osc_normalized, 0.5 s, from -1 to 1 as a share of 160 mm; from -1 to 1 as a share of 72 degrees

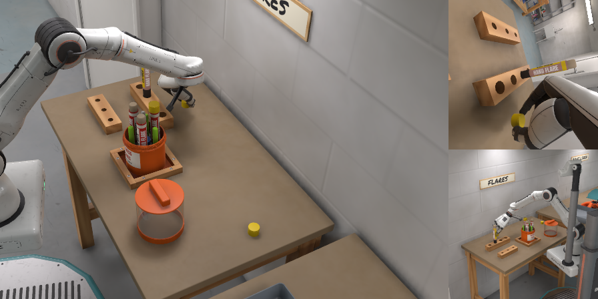R 648 419 66, 43 31 -85, -60 80 -1, 14, tips 21 40 176, 22 90 178, 9 62 99, -14 58 88, -30 56 80. Camera 409 -1142 1192, 18 74 -65, 98 -20 5

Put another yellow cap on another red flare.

[-0.166, -0.268, 0.645, 0.001, -0.005, 0.024, 1.00, 0.000, 0.000, 0.000, 0.000, 0.000, 0.000, 0.001, 0.001, -0.007, 0.000, 0.000, -0.006, 0.000, 0.000, 0.000]
